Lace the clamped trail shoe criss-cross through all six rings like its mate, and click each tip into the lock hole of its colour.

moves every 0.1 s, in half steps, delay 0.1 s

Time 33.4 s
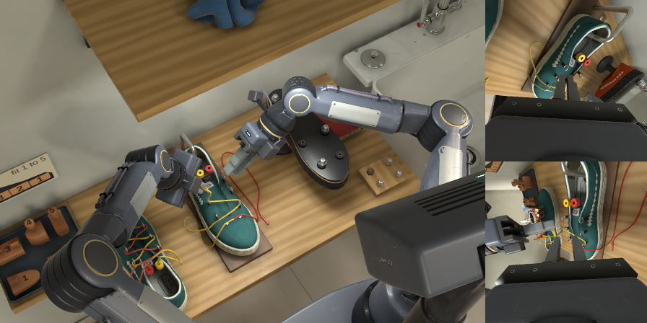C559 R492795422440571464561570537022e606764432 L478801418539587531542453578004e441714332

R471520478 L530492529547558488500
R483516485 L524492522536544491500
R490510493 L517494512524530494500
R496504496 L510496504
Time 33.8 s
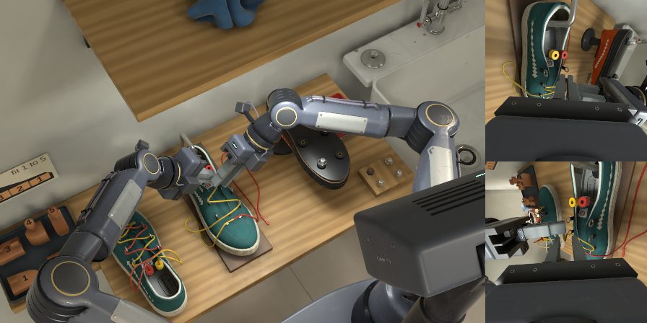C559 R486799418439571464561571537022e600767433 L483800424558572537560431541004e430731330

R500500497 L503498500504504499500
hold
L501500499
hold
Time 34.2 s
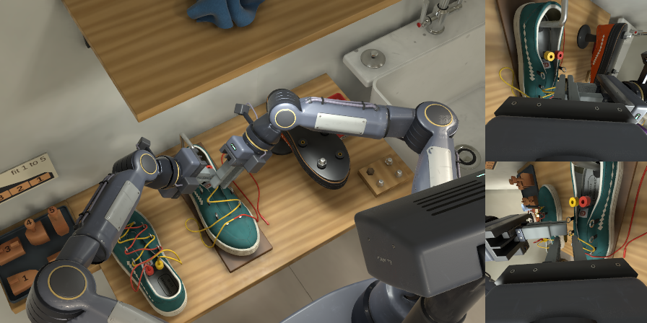C559 R486799418439571464561571537022e599767433 L484800424561570537561429536004e429735330

hold
hold
R503500500 L504500499
hold
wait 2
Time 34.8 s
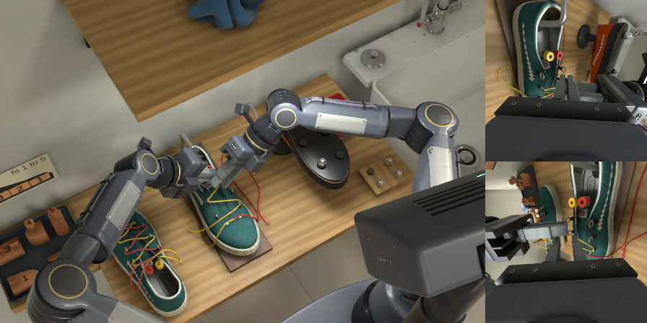C559 R486800418439571464561571537022e599767433 L484800425561571537561429536004e429735331

R500498497500500500478
hold
R501498499
hold
hold
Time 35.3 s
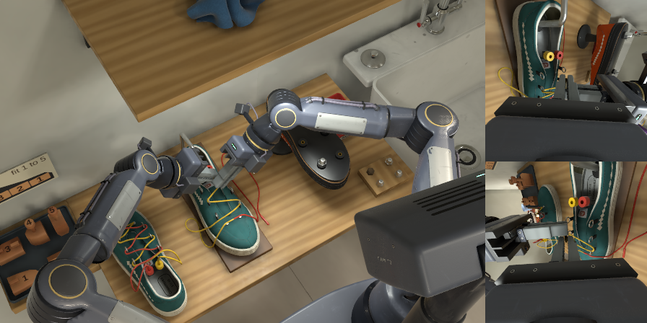C559 R486800418439571464561571537005e599767433 L484800425561570537561429536004e429735331

hold
L500498497499500501518
hold
hold
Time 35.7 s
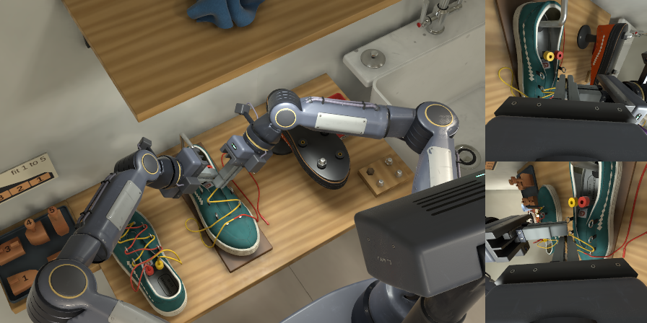C559 R486800418439571464561571536004e599767433 L484800425560571537561429536004e429734331

hold
hold
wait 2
L496492496499498499500
R501498499500502500500 L488484490494494497500
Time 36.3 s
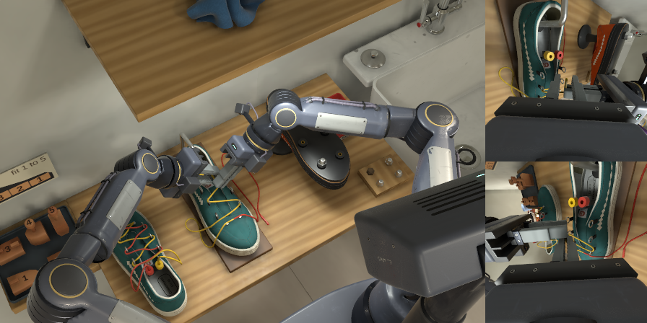C559 R486800418439571464561571537004e599767433 L484800425560571537561430537022e429734331

R499500499499508496500 L479478484487482493500
R497500500496518487500 L476478481478470488500
R494502503492534477500 L476480481468458484500
R493504507491546470500 L479482481461450482500
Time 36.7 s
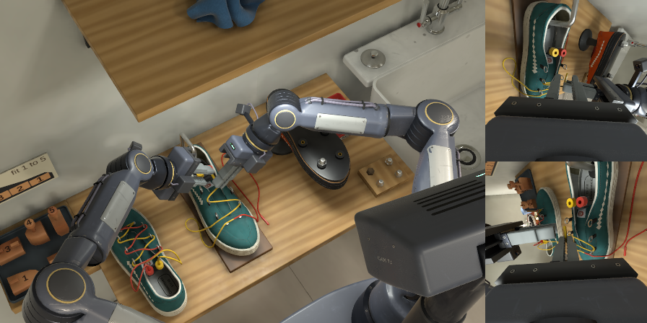C559 R486800418440572466564569533004e599764433 L481797422560571537554430547022e429730327

R491504508490554463500e460430499 L481484480459446481500
R493504510488560462500 L479484481459446481500
R493506510488564459500 L478486480457446481500
R493506510488562459500 L478486480457446481500
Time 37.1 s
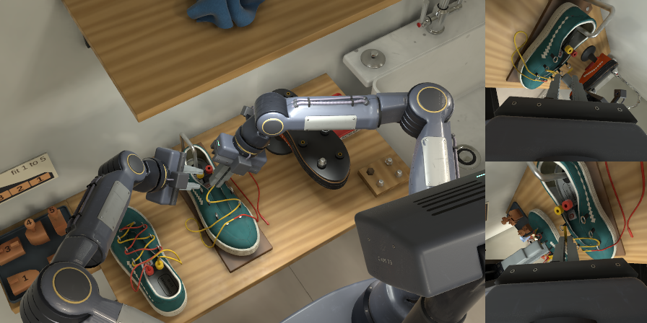C559 R484801420450585481586550497004e592750433 L475793418555575538517446582022e433720324

R491504508487560460500 L479484481459446481500
R491504508487564460500e423468483 L478484480459444481500
R493510507491564462500e421478481 L479484481459446481500
R496516504495560463500e424482478 L479486481459448481500
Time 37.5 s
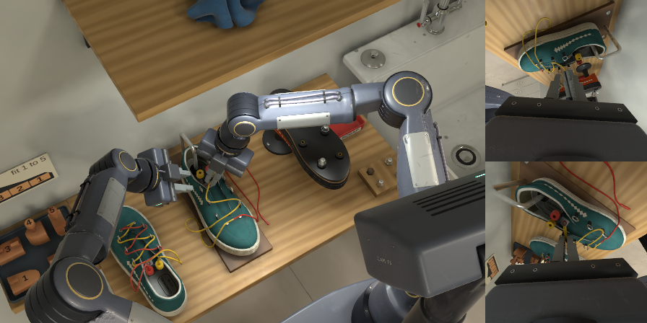C559 R482802422472595491586521453004e577738430 L470790414551578536474475593022e438711322

R497522503501558466500e428488477 L481484483461450482500
R500526500505552470500e437498480 L483486483462454484500
R501522499506538480500 L488490487472464488500
R501516499505526487500 L495494491482476492500
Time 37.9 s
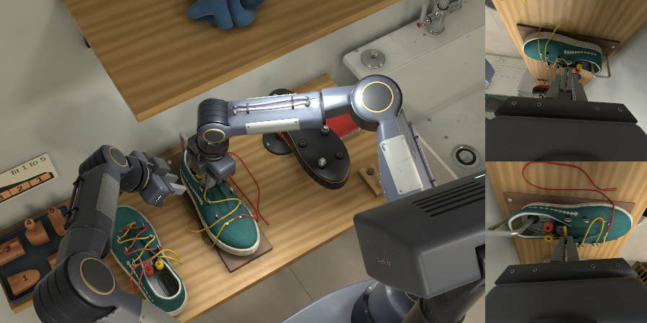C559 R481807423494600497561502421004e562735425 L466787411549581531440506580022e443706322

L499496496492488497500
R503500500501504499500
R503498500 L501498499
hold
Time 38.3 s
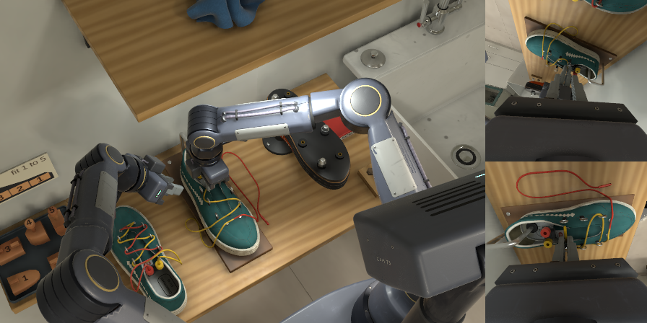C559 R481809423500600500551500414004e558735424 L465786410549582530432515572022e444705322

L501498499499500499500
R503498500 L501498499493490496500
R507498502 L501500499487478493500
R514498506 L504500499478462485500
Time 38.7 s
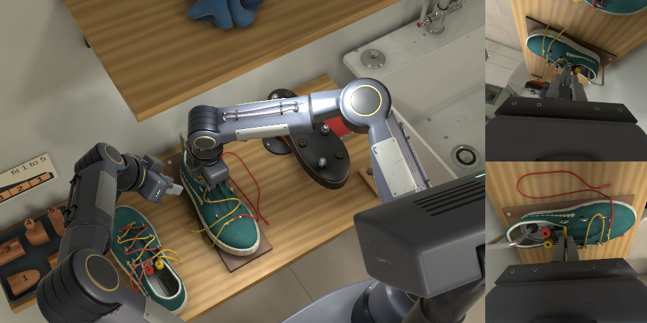C559 R481810423500600500551500414004e558735424 L464786410549582529430517569022e444705322

R518500508 L504498499468446481500
R521500510 L501498499464438479500
R521498510 L501498499465440478500
R517498509 L501498499472452482500
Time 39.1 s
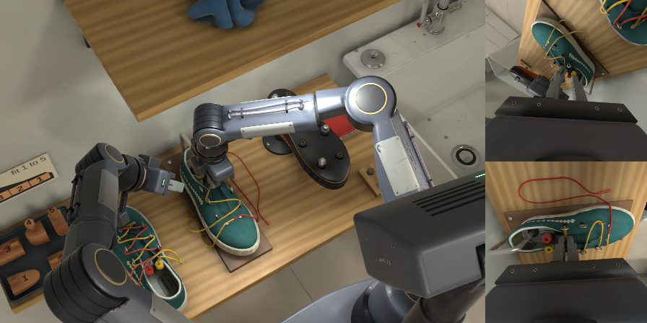C559 R484810425499600500551500414004e561735425 L465786410549582529415538536022e447702323

R511498506500500500518 L501498499480470488500
L503498500492484494500
L501500499
L501500499500500500500
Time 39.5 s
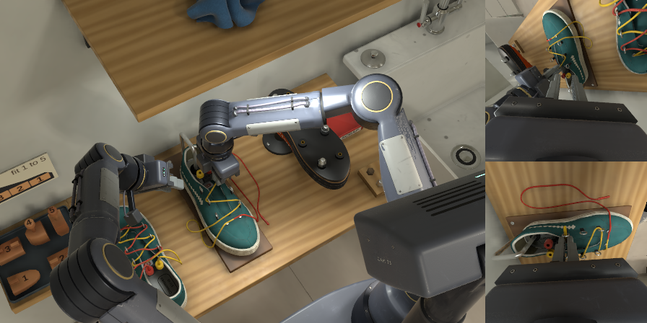C559 R486810427499600500551500414004e564734426 L465786410549582530414550507022e449701324

L501498499
hold
R503500500
R508500503
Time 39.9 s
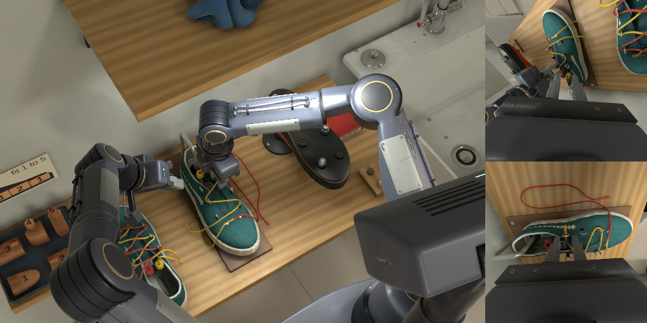C559 R486810427499600500551500414022e564734425 L465786410549582530414550506022e449701324

R514502506
R521502510
R527504513
R527504513
